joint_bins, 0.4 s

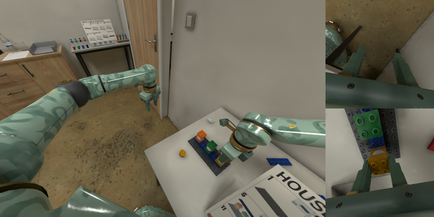R joints 112 37 -122 119 -116 75 10, 419 -161 841, 0 0 -100, 76 -65 0, 31. L joints 86 36 -81 77 111 -106 -36, 588 236 852, 1 0 -100, 94 -34 1, 52. Torso joints 265. Base. Camera 173 26 1302, 66 23 -71, 32 -95 0

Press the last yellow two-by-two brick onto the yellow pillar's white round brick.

129 128 128 129 128 129 128 120 128 128 128 128 128 128 128 120 128 128 128 128
